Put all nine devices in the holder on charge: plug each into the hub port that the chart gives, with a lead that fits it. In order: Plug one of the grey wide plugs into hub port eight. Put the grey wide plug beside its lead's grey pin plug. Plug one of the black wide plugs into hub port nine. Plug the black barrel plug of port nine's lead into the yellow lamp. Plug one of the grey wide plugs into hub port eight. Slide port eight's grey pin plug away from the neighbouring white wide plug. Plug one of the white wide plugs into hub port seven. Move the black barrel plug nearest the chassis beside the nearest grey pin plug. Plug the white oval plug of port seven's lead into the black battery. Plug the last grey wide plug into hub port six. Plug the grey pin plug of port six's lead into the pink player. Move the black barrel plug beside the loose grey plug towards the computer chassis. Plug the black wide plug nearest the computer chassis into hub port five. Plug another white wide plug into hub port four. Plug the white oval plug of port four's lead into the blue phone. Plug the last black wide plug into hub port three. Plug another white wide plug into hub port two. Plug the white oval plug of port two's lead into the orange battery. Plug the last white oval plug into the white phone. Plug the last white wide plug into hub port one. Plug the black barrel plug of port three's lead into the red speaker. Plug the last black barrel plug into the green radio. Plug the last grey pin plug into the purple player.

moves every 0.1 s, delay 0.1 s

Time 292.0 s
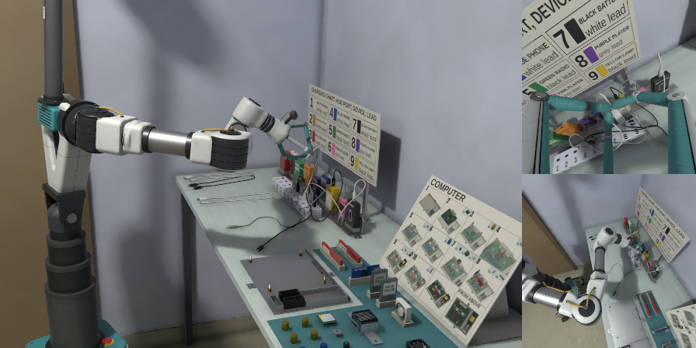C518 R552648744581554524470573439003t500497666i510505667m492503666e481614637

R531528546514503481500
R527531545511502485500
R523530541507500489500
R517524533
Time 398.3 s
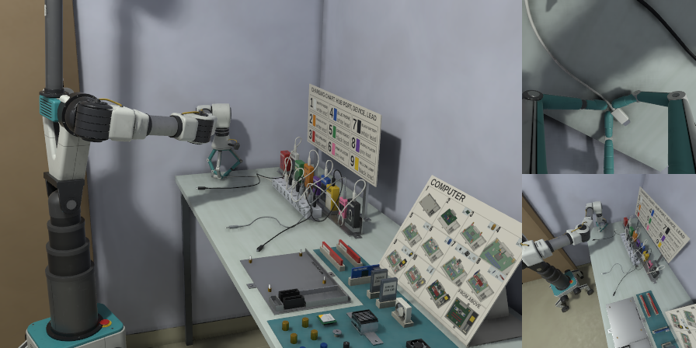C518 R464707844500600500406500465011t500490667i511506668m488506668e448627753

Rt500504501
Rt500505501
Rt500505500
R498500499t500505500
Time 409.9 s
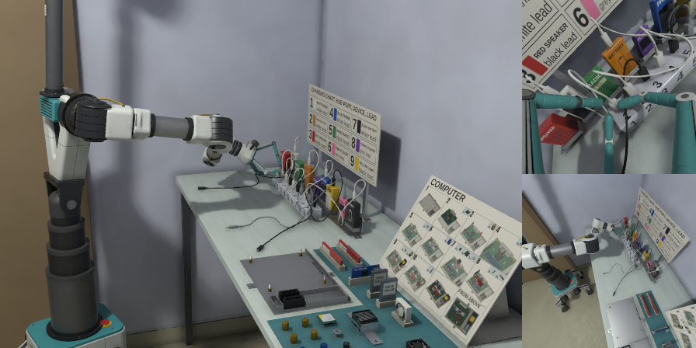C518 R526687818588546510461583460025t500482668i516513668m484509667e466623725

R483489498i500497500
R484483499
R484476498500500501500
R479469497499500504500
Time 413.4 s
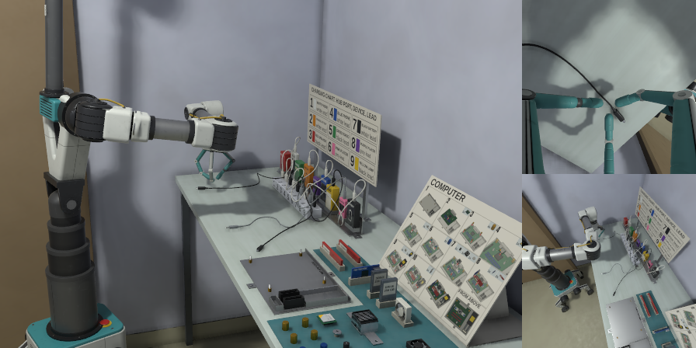C518 R457697805500600500411500453024t500482668i516509668m484509667e470623714

R481519506
R487520503
R493517502
R496513501
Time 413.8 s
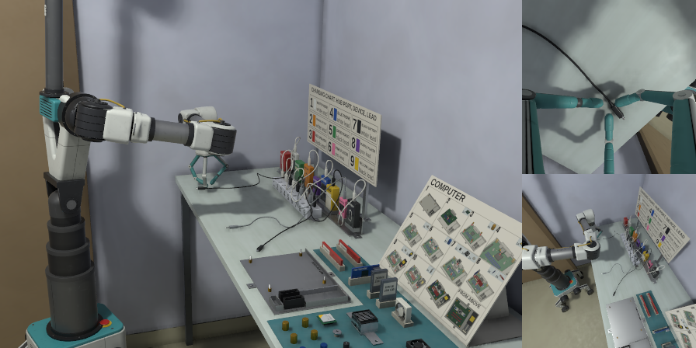C518 R451704807500600500411500453024t500482668i516509668m484509667e469627717

R498508501
R498505500
R499503500
hold
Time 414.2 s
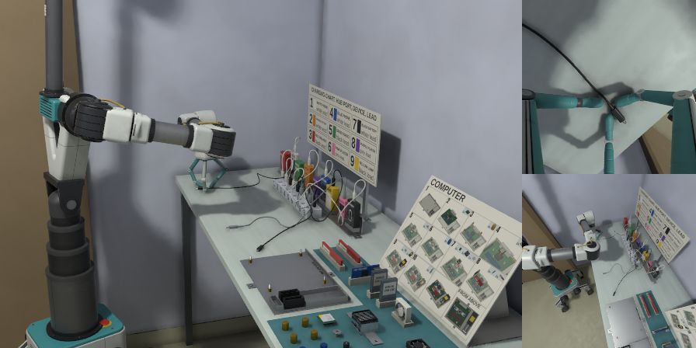C518 R451707807500600500411500454024t500482668i516509668m484509667e468629718

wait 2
Rt500505500i495497500m504498500
hold
Rm504498500
Rt500504501i495497500m504497500
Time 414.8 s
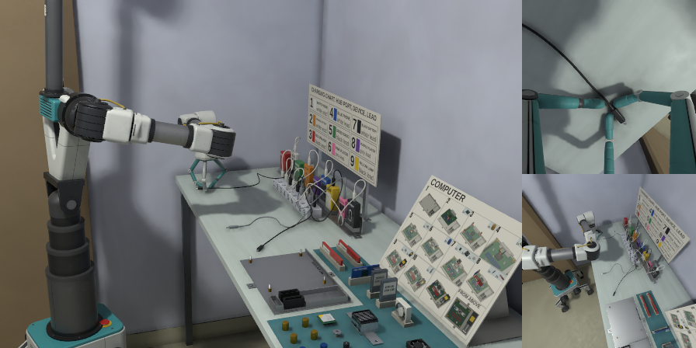C518 R451707807500600500411500454016t500486667i512507668m487508667e468629717

Rt500504501i495498500m504497500
R498500500t500504501i499500500m501500500
Rt500505500m500501499
Rt500505500
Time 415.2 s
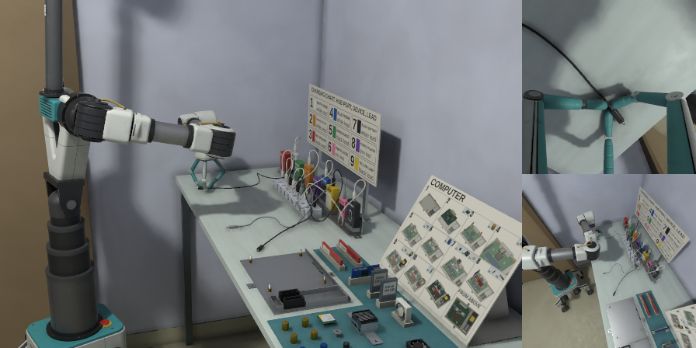C518 R451707807500600500411500454009t500491668i510505669m489505668e468629717

R498500500t500505500
Rt500501499i497498498m502499499
Rt500503498i494496497m506497498
Rt500504497i492495496m507496497
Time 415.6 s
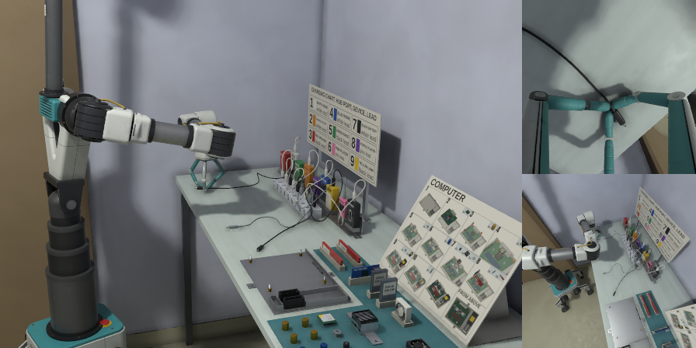C518 R451707807500600500411500454007t500495667i510507668m489506667e468629717

hold
Rt500503498i494496497
Rt500502499i495496498m502500500
R499500500
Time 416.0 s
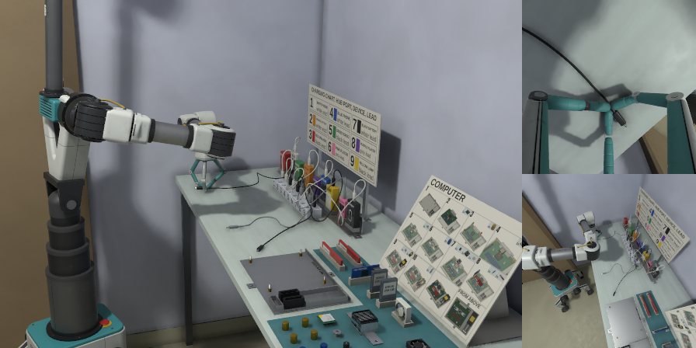C518 R451707807500600500411500454003t500496666i508506667m493503666e468629717

hold
hold
hold
Rt500503498i494496497m503499498
Rt500504498i494495497
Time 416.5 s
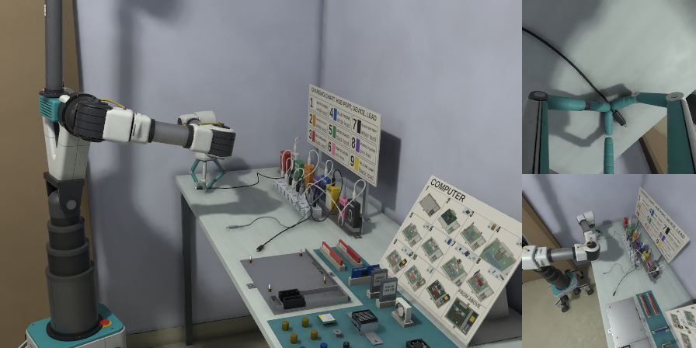C518 R451707807500600500411500453003t500495667i509506668m493503666e468629717

Ri493495496m504499498
hold
hold
R499496500
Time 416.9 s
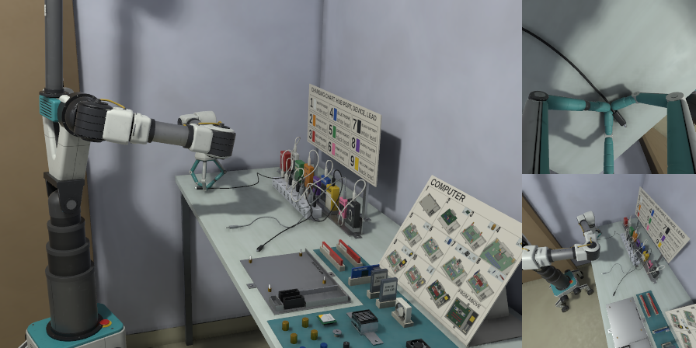C518 R451707807500600500411500454002t500496666i508506667m493503666e468629717

R499492500
R499486500i494496497m502499499
R499481500t500502499i495496498m502500500
R499476500
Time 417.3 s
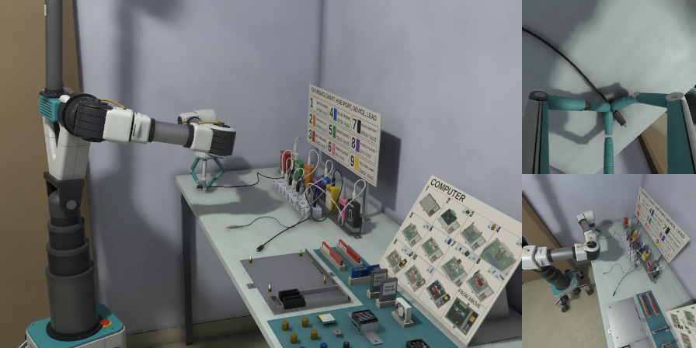C518 R451705807500600500411500453002t500496666i508506667m493503666e468628717

R499475500m502500499
R499480500t500503499
hold
hold
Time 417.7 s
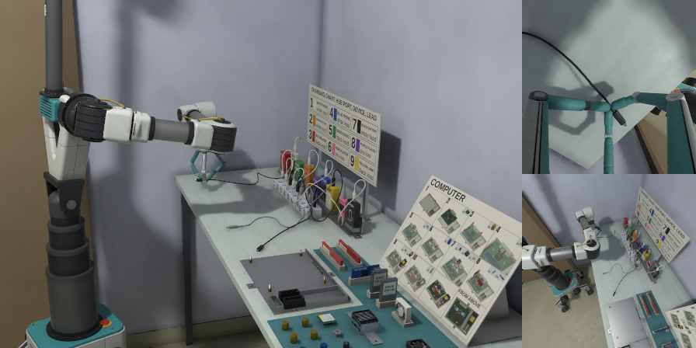C518 R451698807501600500411500454003t500495667i508506668m493503666e469625717

hold
hold
R501486502
R506472504501500498500
R513457509502499493500
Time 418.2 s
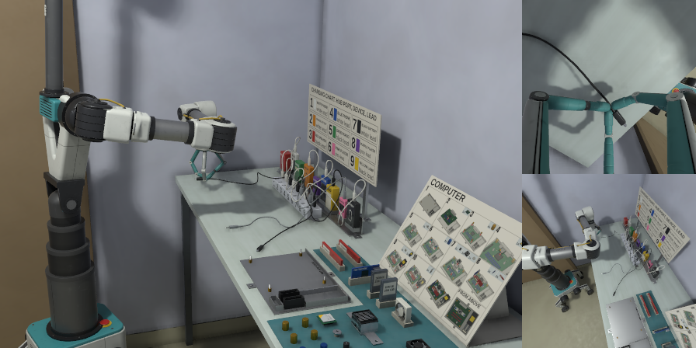C518 R451697807500600500411500454003t500496667i508506668m493503666e469624717

R520450513504497488500
R526448519505496483500
R531450523505496480500
R535456525506496478500e497471513
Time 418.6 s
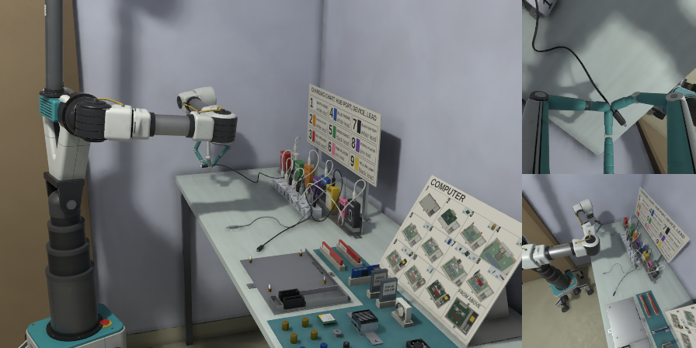C518 R458683811511599503413511452003t500496667i508506668m493503666e470616719

R537461527506496477500
R538466527506496477500
R538470528506496477500
R538474528505496477500
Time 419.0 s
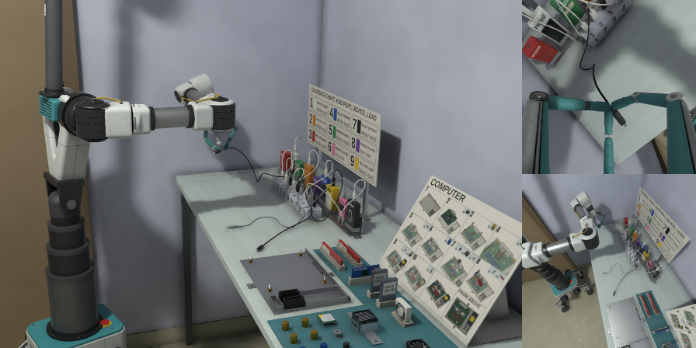C518 R472669820534593510421535449002t500496667i508506668m493503666e468608724

R539477529505496476500
R539480529505496476500t500504498i494495497m503499499
R540483529505496476500i493495496m504499498
R541485530505496476500t500504497m504498498
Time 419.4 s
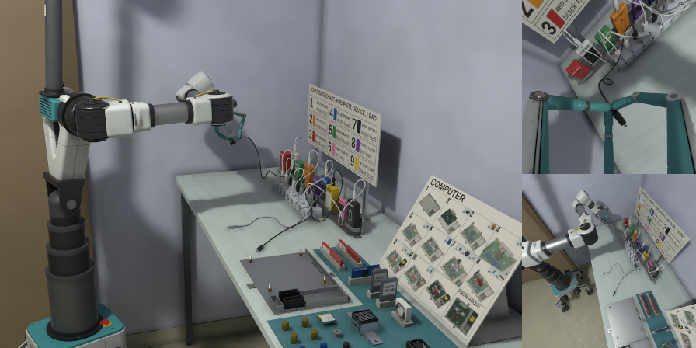C518 R486661830556581517435556448002t500496667i508506668m493503666e466604728

R542488530505496476500
R543491531505496476500i493495496
R545494531505497476500
R547497533504497476500e488512521
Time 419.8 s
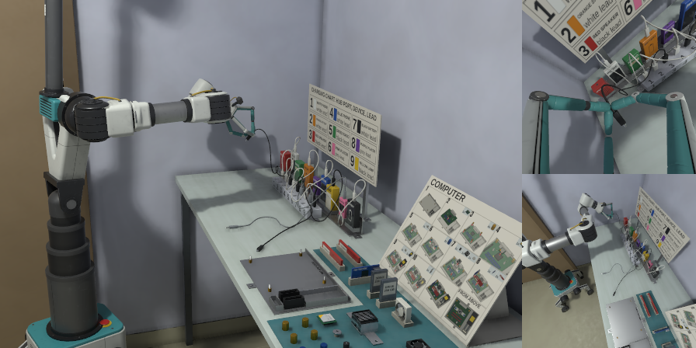C518 R502656840574563523454573449002t500496667i508506668m493503666e464605733

R549501534504497476500e485517524
R551508534504497477500e482524528
R552514533504498478500e476532532
R548521528503498483500
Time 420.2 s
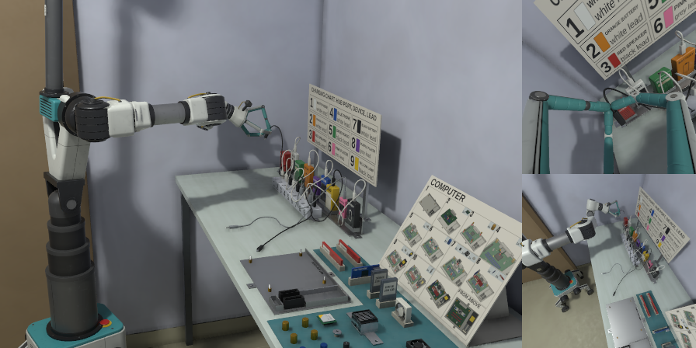C518 R519655851587541527476584452002t500496667i508506668m493503666e459609741

R541524523503499488500
R530523516502499493500
R521520510
R511512505501499498500
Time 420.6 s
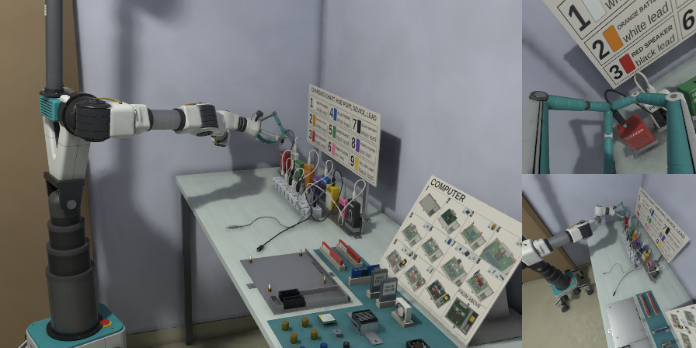C518 R534661859592526529490588454002t500496667i508506668m493503666e451620751

Rt500504498i494495497m503499499
Rt500503498i495496497m502500499
R499500499
Rt500503499
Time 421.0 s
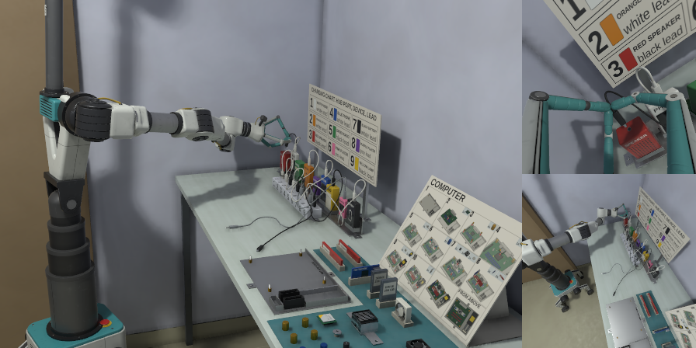C518 R537664861592524530491588454002t500496667i508506668m493503666e448624753

hold
hold
hold
hold
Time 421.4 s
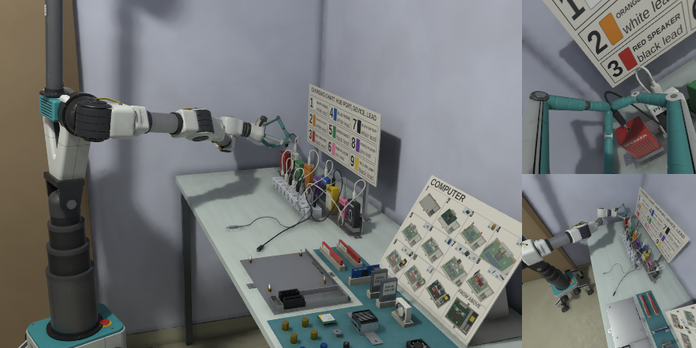C518 R538664861592524530491589454002t500496667i508506668m493503666e448624753

R498500499
R497501498501500499500
R496502498
R497503498
R498503499
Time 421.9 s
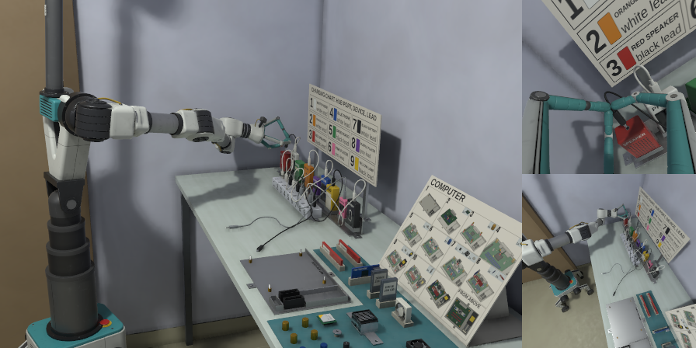C518 R537665860593523530492589455002t500496667i508506668m493503666e448625753

R500503500
R500503501
R501503502
R501503502
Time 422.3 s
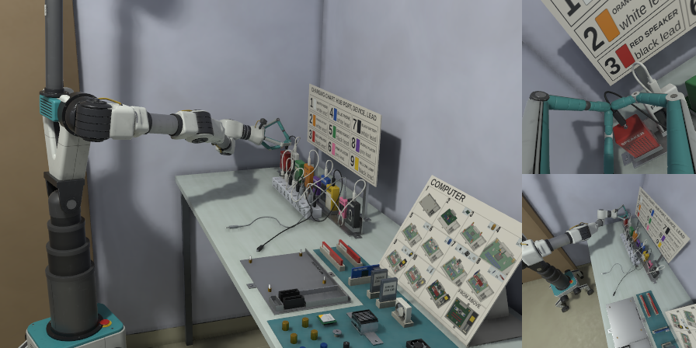C518 R538667860593523530492589455002t500496667i508506668m493503666e448626753

R500503502
R500502501
R499502500
R498502499
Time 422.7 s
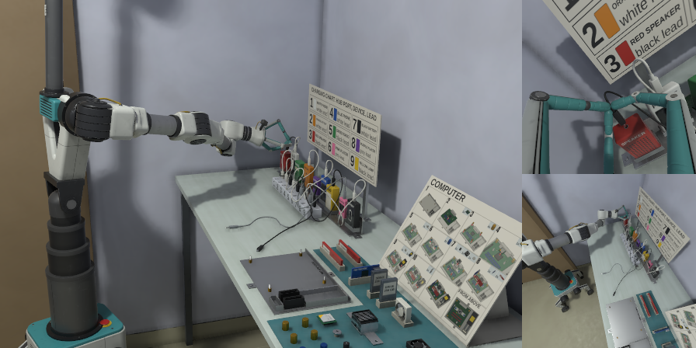C518 R538668861593523530492589455002t500496667i508506668m493503666e446627754

R497503499
hold
Rt500504497i493496496m503499498
Rt500505497m504499498
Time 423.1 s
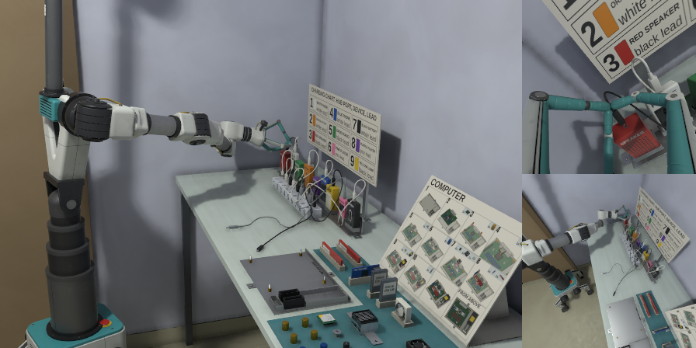C518 R538669861593523530492589455002t500495667i509505668m493503666e446628754

Ri492495496
hold
hold
R497501500500501501500
R496502499499503505500
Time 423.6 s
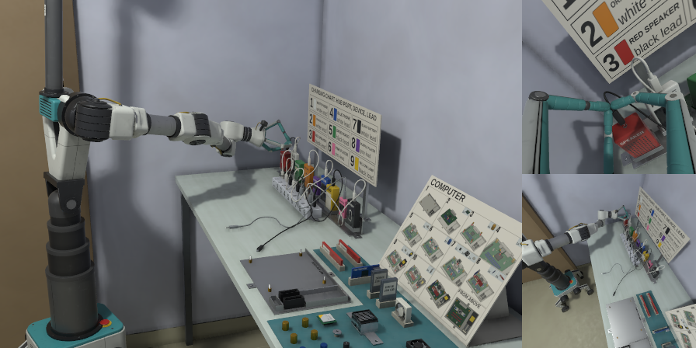C518 R538669861593523530492589455002t500495667i508505668m493502666e446628754

R494502499498504508500
R493502499497505510500
R493503499497506511500
R493504498497506511500
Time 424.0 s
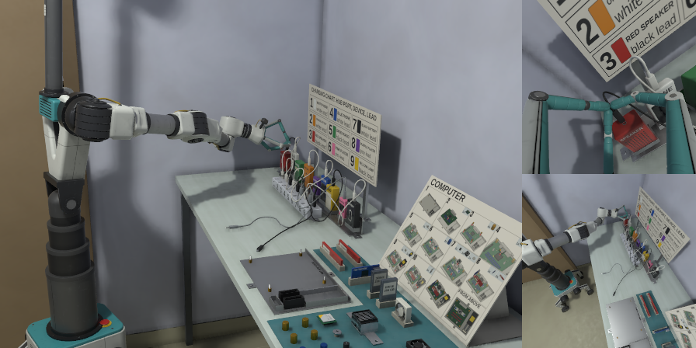C518 R537669860591532525482587454002t500495667i508504668m493502666e444627756

R493504499497506511500
R493505499497506511500
R494507498497505510500
R494508498
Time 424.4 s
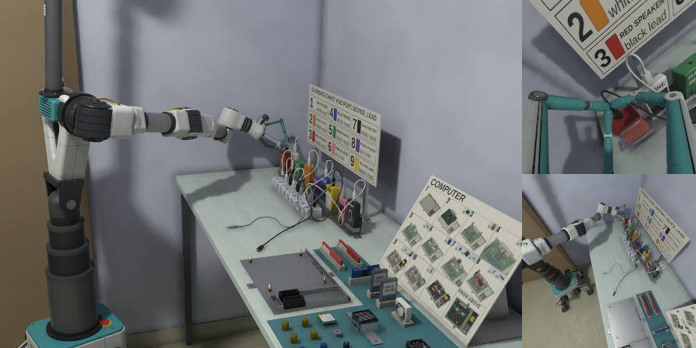C518 R536670860588543518469583453002t500495667i509504668m493502666e438626762

R495510497
R497512497
R497513497
R497513498
